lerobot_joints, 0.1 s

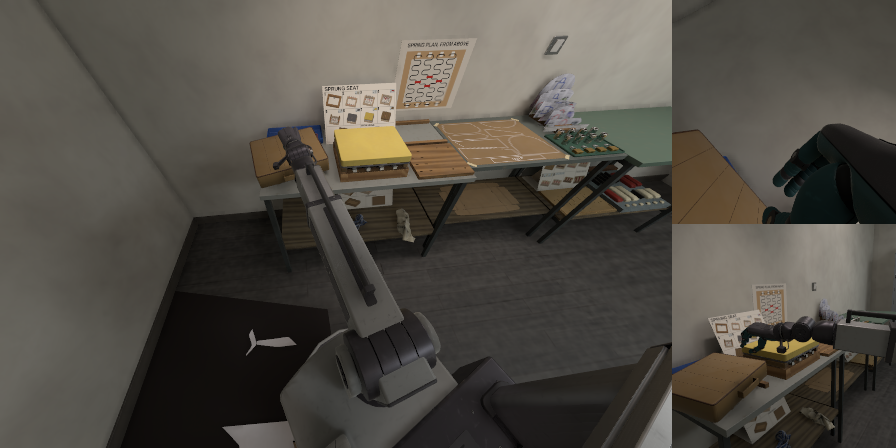R joints 10 96 118 -11 -17 -4, 848 -145 1013, 62 -30 -72, 76 3 65, 20, tips 15 30 122, 21 65 123, 4 65 123, -13 66 120, -28 68 108. Torso joints 530. Base. Camera 20 130 1506, 55 -34 -76, -52 -85 0
{"j1.pos": 10.0, "j2.pos": 95.7, "j3.pos": 118.5, "j4.pos": -10.6, "j5.pos": -16.9, "j6.pos": -3.6, "grip.pos": 22, "thumb_x.pos": 15.2, "thumb_y.pos": 30.1, "thumb_z.pos": 122.3, "index_x.pos": 21.0, "index_y.pos": 65.4, "index_z.pos": 123.0, "middle_x.pos": 4.0, "middle_y.pos": 64.8, "middle_z.pos": 123.2, "ring_x.pos": -12.6, "ring_y.pos": 65.6, "ring_z.pos": 119.5, "little_x.pos": -27.8, "little_y.pos": 67.7, "little_z.pos": 108.2, "t1.pos": 530.0, "forward.pos": 0.0, "left.pos": 0.0, "turn_left.pos": 0.0}

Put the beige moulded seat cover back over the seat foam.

{"j1.pos": 10.0, "j2.pos": 96.0, "j3.pos": 119.1, "j4.pos": -10.4, "j5.pos": -17.2, "j6.pos": -3.8, "grip.pos": 21, "thumb_x.pos": 15.1, "thumb_y.pos": 30.1, "thumb_z.pos": 122.3, "index_x.pos": 21.0, "index_y.pos": 66.1, "index_z.pos": 123.1, "middle_x.pos": 4.0, "middle_y.pos": 64.8, "middle_z.pos": 123.2, "ring_x.pos": -12.6, "ring_y.pos": 65.5, "ring_z.pos": 119.5, "little_x.pos": -27.7, "little_y.pos": 67.6, "little_z.pos": 108.2, "t1.pos": 505.6, "forward.pos": 0.1, "left.pos": 0.1, "turn_left.pos": 0.0}
